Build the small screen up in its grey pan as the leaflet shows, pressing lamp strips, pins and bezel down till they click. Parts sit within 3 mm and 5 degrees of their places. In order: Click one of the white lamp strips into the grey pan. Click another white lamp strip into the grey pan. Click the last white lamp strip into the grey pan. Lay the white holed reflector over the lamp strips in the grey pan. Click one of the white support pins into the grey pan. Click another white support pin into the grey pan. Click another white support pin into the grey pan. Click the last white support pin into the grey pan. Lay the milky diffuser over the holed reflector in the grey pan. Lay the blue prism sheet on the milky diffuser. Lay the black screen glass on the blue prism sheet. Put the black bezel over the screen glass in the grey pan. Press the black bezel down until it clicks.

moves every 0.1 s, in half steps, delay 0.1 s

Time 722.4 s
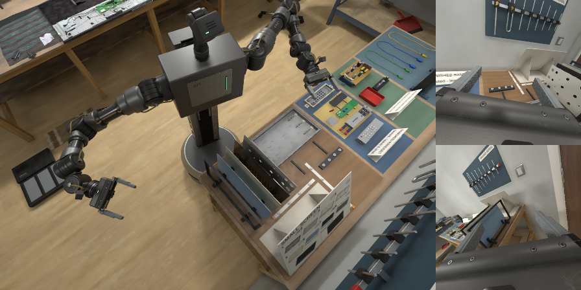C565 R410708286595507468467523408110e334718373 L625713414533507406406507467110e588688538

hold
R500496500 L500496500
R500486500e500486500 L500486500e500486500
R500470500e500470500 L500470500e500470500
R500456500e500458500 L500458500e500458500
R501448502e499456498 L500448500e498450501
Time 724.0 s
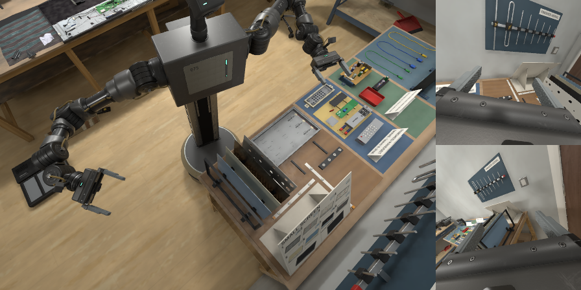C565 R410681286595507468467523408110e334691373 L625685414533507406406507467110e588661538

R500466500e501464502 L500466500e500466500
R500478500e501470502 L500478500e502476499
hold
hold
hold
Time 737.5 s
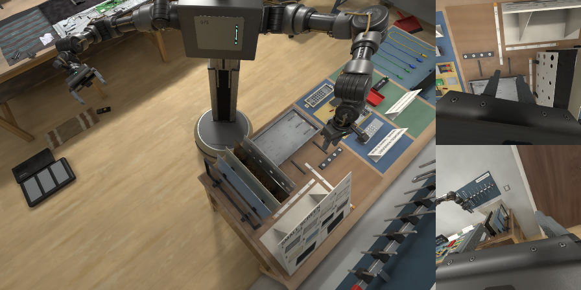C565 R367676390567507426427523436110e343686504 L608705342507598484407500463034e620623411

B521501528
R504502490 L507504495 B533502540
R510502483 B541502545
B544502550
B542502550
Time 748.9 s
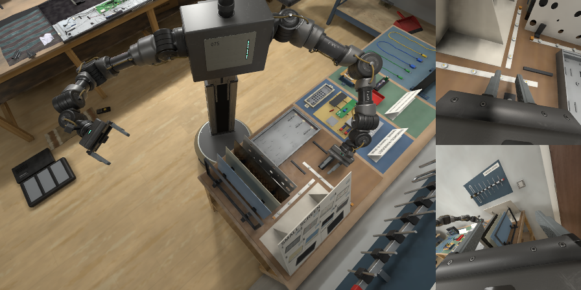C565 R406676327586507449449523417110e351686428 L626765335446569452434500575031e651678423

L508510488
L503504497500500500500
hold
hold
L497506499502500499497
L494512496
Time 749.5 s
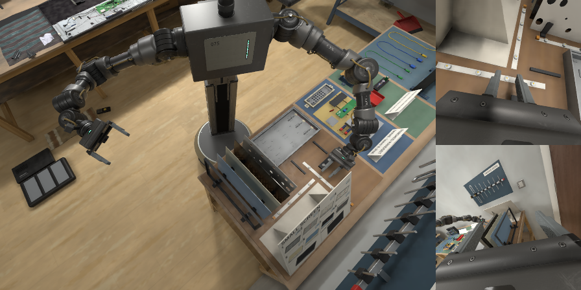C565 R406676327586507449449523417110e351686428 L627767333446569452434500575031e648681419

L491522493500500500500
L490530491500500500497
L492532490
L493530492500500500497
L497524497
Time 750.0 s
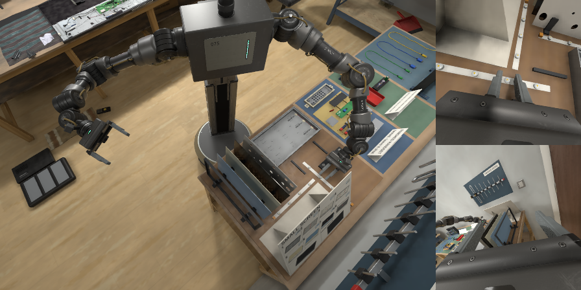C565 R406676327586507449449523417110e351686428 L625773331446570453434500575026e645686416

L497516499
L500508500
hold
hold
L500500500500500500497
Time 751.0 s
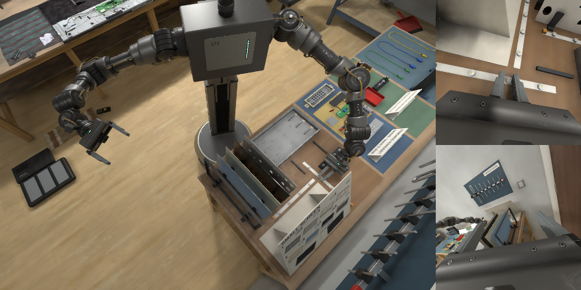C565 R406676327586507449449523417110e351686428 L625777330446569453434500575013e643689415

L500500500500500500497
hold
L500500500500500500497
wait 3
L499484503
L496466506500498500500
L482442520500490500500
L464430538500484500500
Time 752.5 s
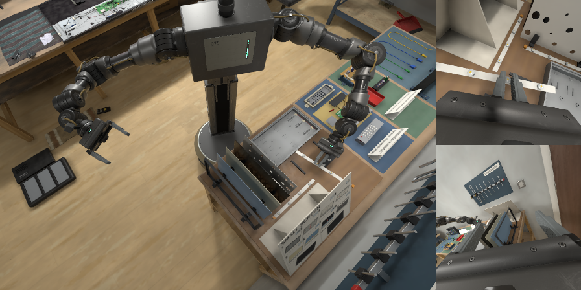C565 R406676327586507449449523417110e351686428 L613756343458570442420501560013e657675436

L463474541499470503500
L468486537498468501500
L471496535500466500500
L477506529500464500500
L480514525500462500500
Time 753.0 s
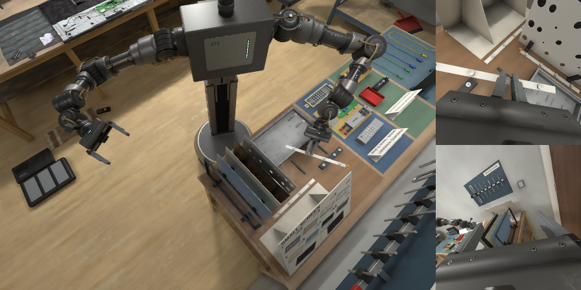C565 R406676327586507449449523417110e351686428 L603751355478569431405500531013e659676444

L482520525500462500500
L485522526500462500500
L486524525500462500500
L486524523500462500500e480538467
L486522523500462500500
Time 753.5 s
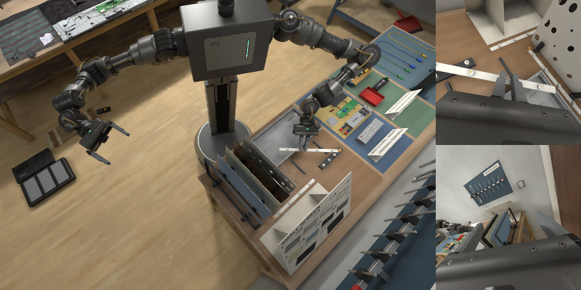C565 R406676327586507449449523417110e351686428 L599755361500569428400500500013e657683440

L484520524500462500500
L484522524500464500500e469532450
L488520522500468500500e468500427
L491518521499468498500e465504430
L489518522499466498500e461530451
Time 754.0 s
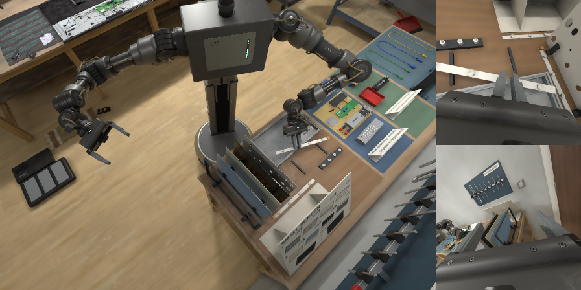C565 R406676327586507449449523417110e351686428 L596761367523570432405500468013e650690428

L485522526502464499500e459552467
L485522528502464499500e457554474
L486520525500468500500
L492514516499476498500
L495506509499486498500
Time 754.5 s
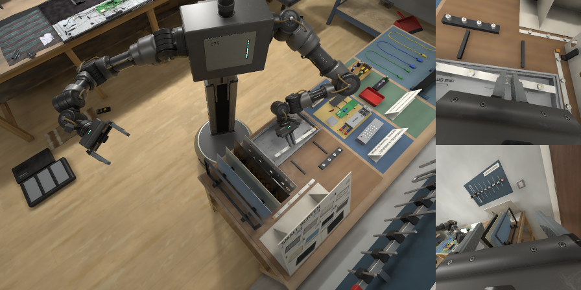C565 R406676327586507449449523417110e351686428 L592766373543570442419500441013e640701419

hold
hold
hold
L500506500
L499514498
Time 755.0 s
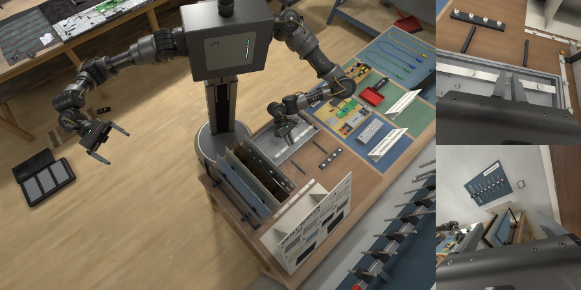C565 R406676327586507449449523417110e351686428 L592767374547569445423501436013e637703417

L499524498
L501532497
L500532500
L501528502
L500524500
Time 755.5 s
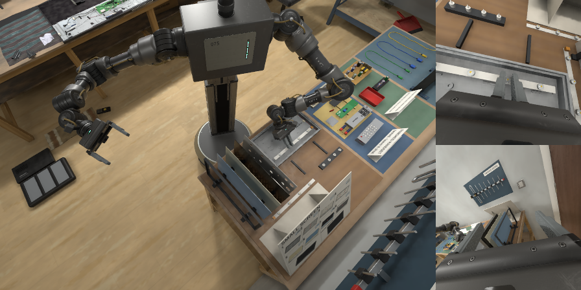C565 R406676327586507449449523417110e351686428 L591774374547569445423501436013e635705417

L500522500
L500524500501500502500
L500528500
L502522499
L503516501
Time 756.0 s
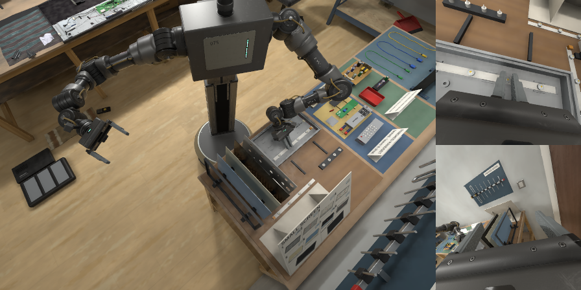C565 R405676328586507449449523417110e351686428 L591776374548568444424500435013e634705416

L503506501
L503496501
L503494501
hold
hold
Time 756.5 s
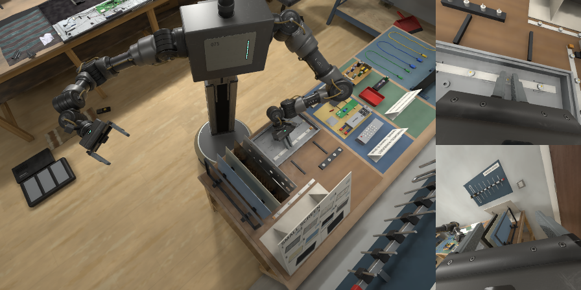C565 R406676327586507449449523417110e351686428 L591776374546569445423500436013e635706417

L500494500
hold
hold
hold
L500496500497500499506
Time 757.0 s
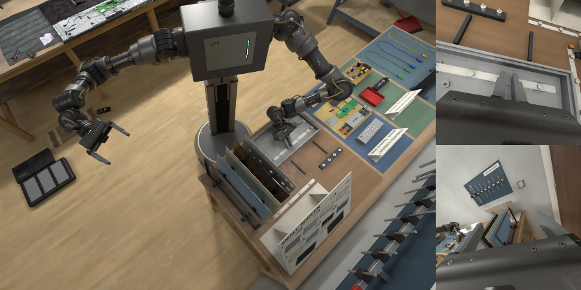C565 R406676327586507449449523417110e351686428 L592775374546570445423500436013e636706418

L500498500
L498488501500500500507
L501470502
L501444502e513482501
L500420500
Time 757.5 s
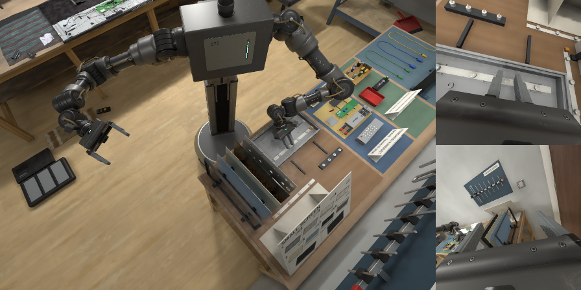C565 R406676327586507449449523417110e351686428 L592769374546569445423500436025e637704418

L500412500
L502422499
L500444500
L500474500
hold
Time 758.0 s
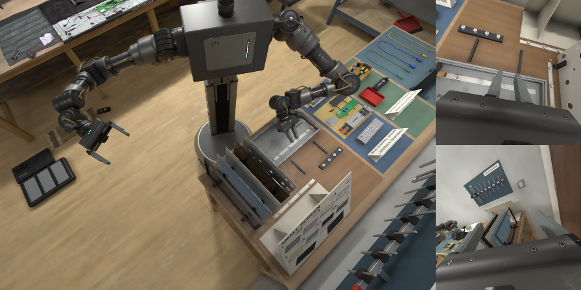C565 R406676327586507449449523417110e351686428 L591752374546569445423500436025e640700419

hold
hold
B500500501
B500500508
B500500521
R504500498 L503500501 B500500536
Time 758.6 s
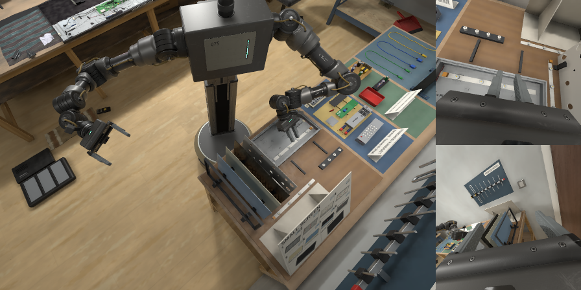C565 R408676326586507450450523417110e351686427 L593752376547569445424500434025e640700420

B500500550
L505502502 B500500560
R504498500 B501500567
B501500569
R502500499 B501500571
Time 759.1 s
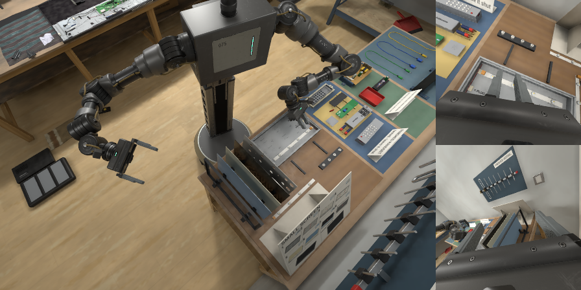C565 R441676309595507469469523408110e362686398 L611752397558569457440500420025e648699448

B500500568
B500500561
B500500552
R496498502 B501500539
B501500526
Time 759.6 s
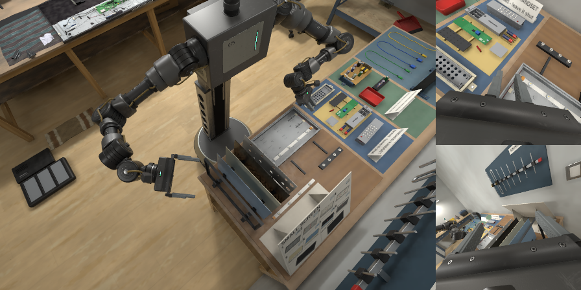C565 R483676299600507494492523403110e387686363 L626752426566569472461500408025e648699488

R496502500 L498498496 B500500511
R494502500
L497500499
L498500501
hold
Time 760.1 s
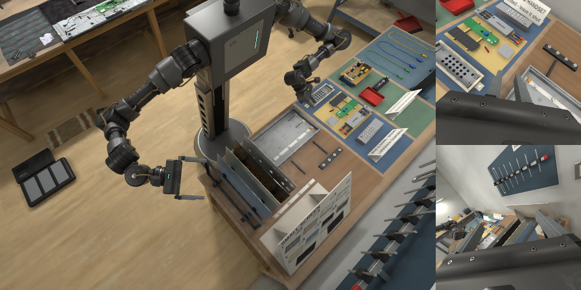C565 R485676299600507495494523403110e389686362 L626752428567569473463500407025e648700491

hold
L496500495500506500500
L489500489500514500500
L484500481500524500500
L478502472500532500500
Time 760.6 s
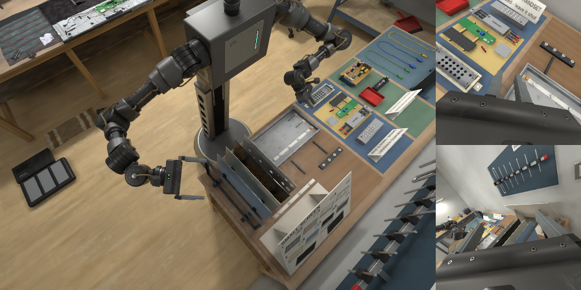C565 R485676299600507495494523403110e388686362 L624752426564569467454500411025e648699491

L475502469500536500500
L472502468500538500500
L472502468500538500500
L472502468500538500503e507482501
L472500468500538500500e509480501
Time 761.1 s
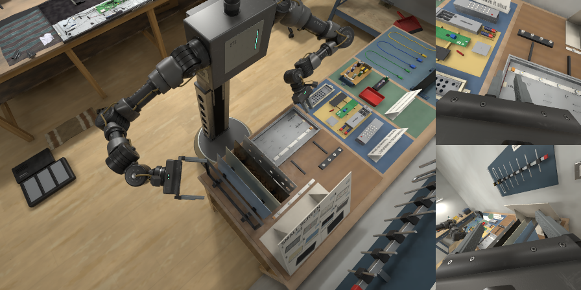C565 R485676299600507495494523403110e388686362 L617753417550569448428500431028e650695491

L471500471500538500500e506484504
L475500476500532500500e507484501
L472502475499528503500e514460466
L476502478499526503500e517410420
L480500478500530500500e514418440
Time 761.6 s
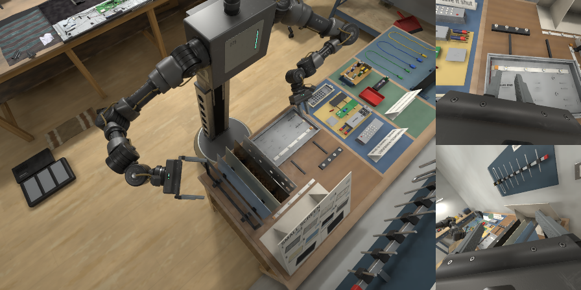C565 R485676299600507495494523403110e388686362 L611753411534569436412499452028e652690488

L479502476502534499500e507462486
L472506479502538499500e503494514
L471502477500538500500e502500514
L470502475500538500500e503500512
L469502472501538502500e501500508
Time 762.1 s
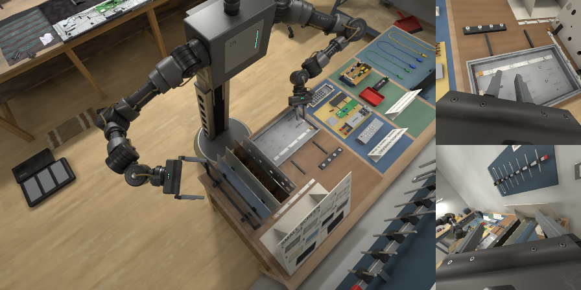C565 R485676299600507495494523403110e388686362 L603754404511569429401500485028e654680483

L469500472501538502500
L470500473500538500503
L470500475500538500500
L470500475500538500500
L470502475500538500500
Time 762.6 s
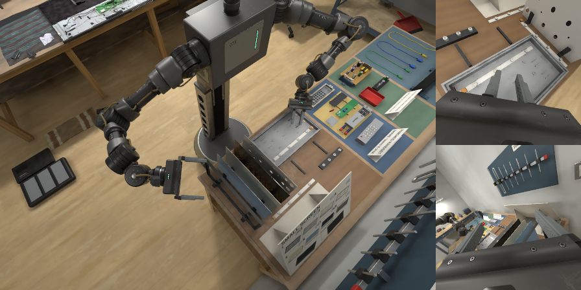C565 R485676299600507495494523403110e388686362 L596754398488569429401500516031e654678482

L468502474500538500500
L464504469500538500500
L462506466500536500500
L458508461500534500500e483490438
L452510457501534502500
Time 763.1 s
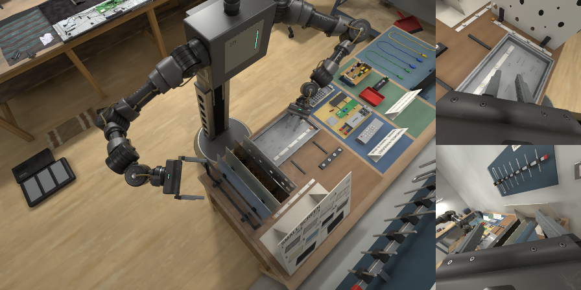C565 R485676299600507495494523403110e388686362 L587755390466569437412500548031e652676472

L447514450500534500500
L443516445500532500500
L438518439500532500500
L435520436500530500500
L431524431500528500500
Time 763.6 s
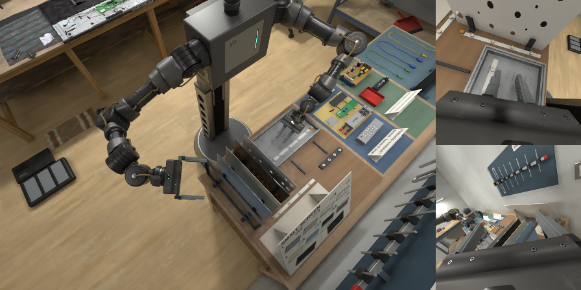C565 R485676299600507495494523403110e388686362 L570760374447569452433500574031e641677448

L427526428500528500500e428512408
L429524427500528500500
L433522432500526500500
L450518451499518498500
L467512468499512498500
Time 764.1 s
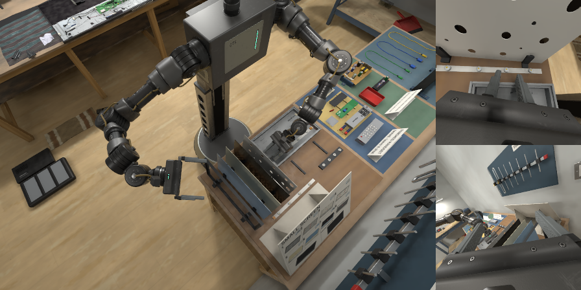C565 R485676299600507495494523403110e388686362 L553766356437569465452500588031e622681427

L487506484
hold
hold
hold
hold
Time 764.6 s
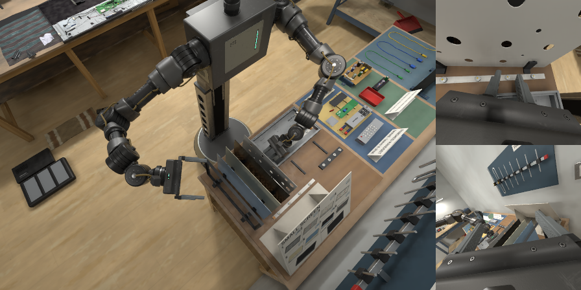C565 R485676299600507495494523403110e388686362 L551767354436570467454500589031e618682425

L497504499
L493512499500500500497
L488522496
L486528493500500500497
L486532493
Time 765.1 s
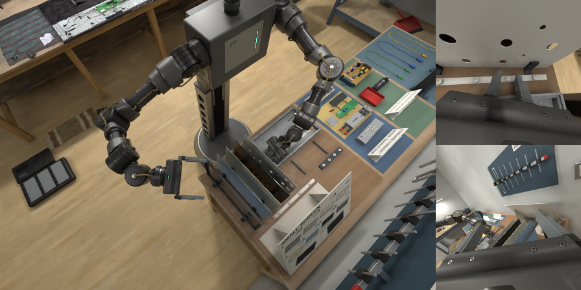C565 R485676299600507495494523403110e388686362 L550770354436570467454500589025e617684424

L490528496500500500496
L496524500
L498516501
L498510501
hold
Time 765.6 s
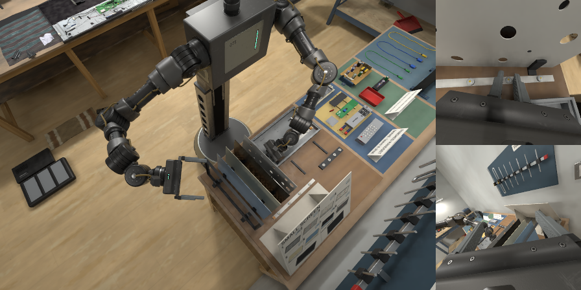C565 R485676299600507495494523403110e388686362 L548776353436570467454500589021e612689423

hold
L502500499500500500497
hold
L503500501500500500497
L501500502
L500500500500500500497
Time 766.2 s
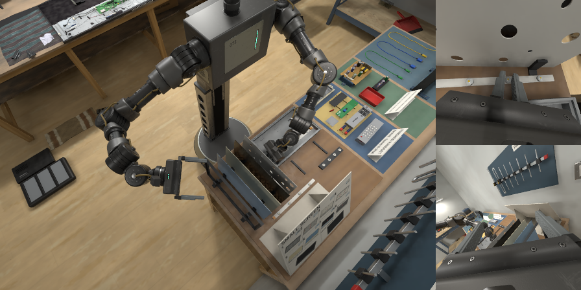C565 R485676299600507495494523403110e388686362 L548777353436570467454500589015e612690423

hold
L498500501500500500497
hold
L500500500
hold
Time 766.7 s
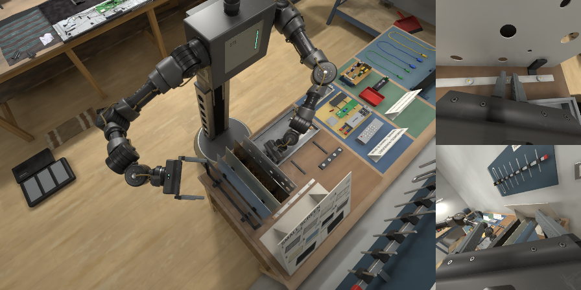C565 R485676299600507495494523403110e388686362 L548777353436570467454500589013e612690423

L500500500500500500497
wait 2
L501484502500498500500
L504466505
L516442517500490500500
L528428532500482500500
L539424542498476501500
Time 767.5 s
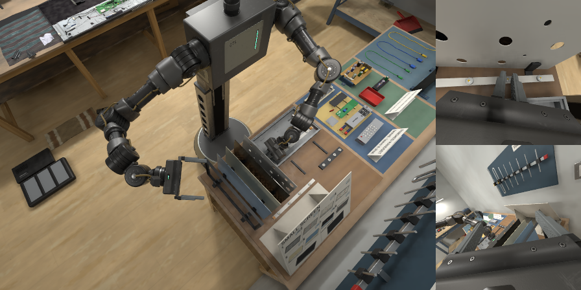C565 R485676299600507495494523403110e388686362 L549770354438570465451500587012e617685425

L543432547498472501500
L540444546501470502500
L536456539501468502500
L533468534500468500500e538478541
L532476530500468500500
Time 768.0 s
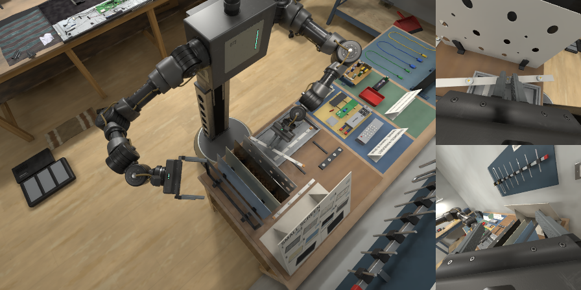C565 R485676299600507495494523403110e388686362 L560753366450569448428500569012e636674441

L528488527500466500500
L526498526500464500500
L524508521500464500500
L522516517500464500500
L521522515500464500500
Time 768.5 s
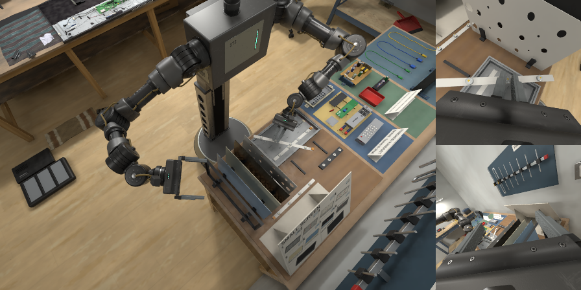C565 R485676299600507495494523403110e388686362 L567751372467569436411500546012e640676446

L520522518500464500500
L520522518500462500500
L520522518500462500500
L520522518500462500500e487530495
L520522518500464500500e485524491
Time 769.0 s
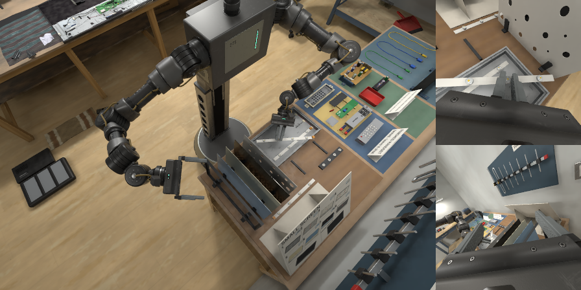C565 R485676299600507495494523403110e388686362 L572757376489569429401500515012e639684448

L520524518500464500500e482532492
L521524520502462499500
L521522520502462499500
L521520520499464498500e468596528
L518520518499464498500e457628552
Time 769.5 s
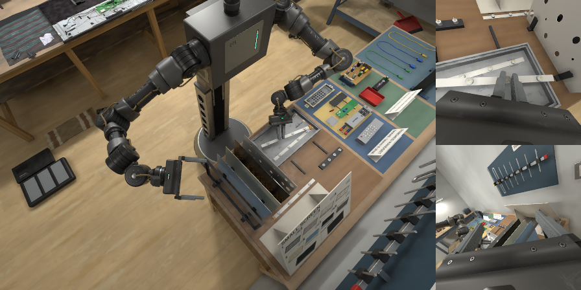C565 R485676299600507495494523403110e388686362 L578763382516570430402500478012e632700449

L521520520500466500500e445634568
L518516517500474500500e454598556
L512512513499484498500e469560536
L504504505499492498500e486524514
hold
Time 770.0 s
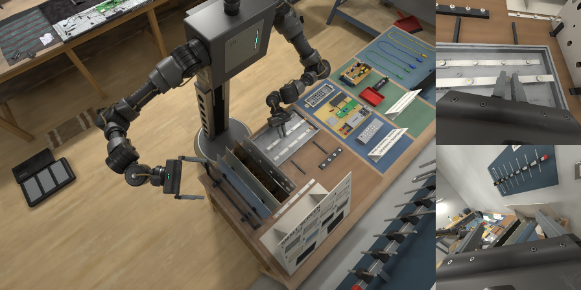C565 R485676299600507495494523403110e388686362 L582767385531570435410500457012e624721460

hold
hold
hold
L499506498
L497512499
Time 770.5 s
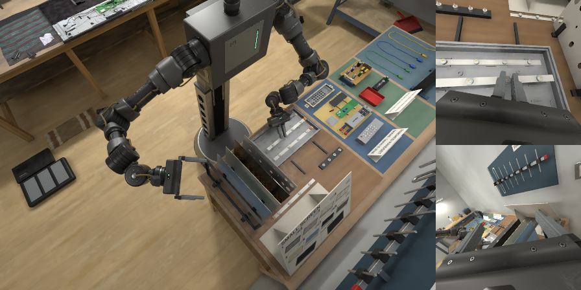C565 R485676299600507495494523403110e388686362 L582767386532569435410500456012e623722461

L497522499
L498532501
L500532500
L502528499
L503524501
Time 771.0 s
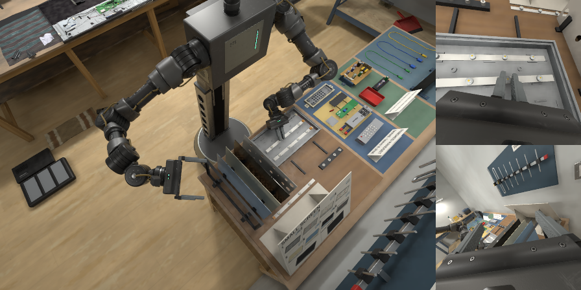C565 R485676299600507495494523403110e388686362 L581775385532569435410500456012e626708447

L501522502
L501528502
L501532502
L501528502
L501522502
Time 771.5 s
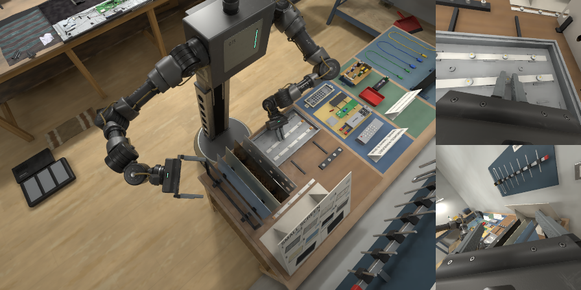C565 R484676300600507495494523403110e388686362 L581775385533567433410500455013e625703442

L499510503
L501502502
L501498502
hold
hold
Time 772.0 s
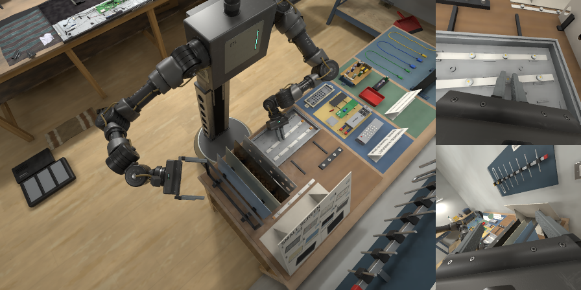C565 R485676299600507495494523403110e388686362 L582775385532569435410500456012e626708447

hold
hold
L500496500
L500492500
L501490502
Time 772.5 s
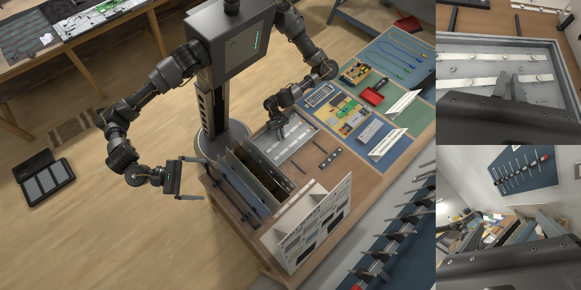C565 R485676299600507495494523403110e388686362 L582774385532569435410500456012e626709448

L500488500
hold
hold
hold
L498502501499502498500
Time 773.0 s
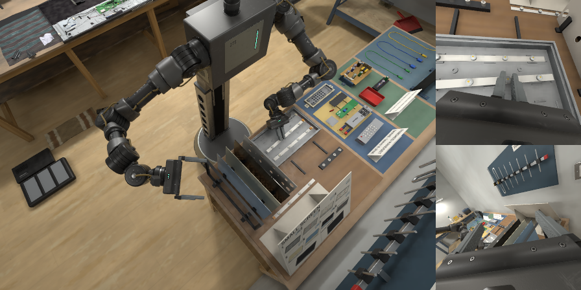C565 R485676299600507495494523403110e388686362 L582773385532569435410500456012e626712451

L500508500497504499500
L500514500497504499500
L502520499
L501524502
L503522501
